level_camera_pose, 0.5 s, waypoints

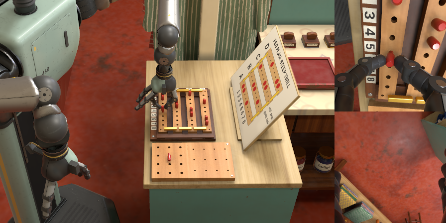R -254 1018 812, 0 100 0, 44 0 90, 126, tips 0 -75 145, 23 74 147, 0 74 147, -23 74 147. L -3 1256 1414, -3 100 0, 100 3 2, 9, tips 0 13 145, 23 -93 136, 0 -13 147, -23 -97 134. Base. Camera 1300, 1 67 74, 100 -1 0
R436754453500600500544500590126t500500500i500500500m500500500r500500500 L499814603497600500600503502009t500500500i500500500m500500500r500500500 B500500500

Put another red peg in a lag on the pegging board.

R437754453 L499816604496600499600504502000t500498500m500502500
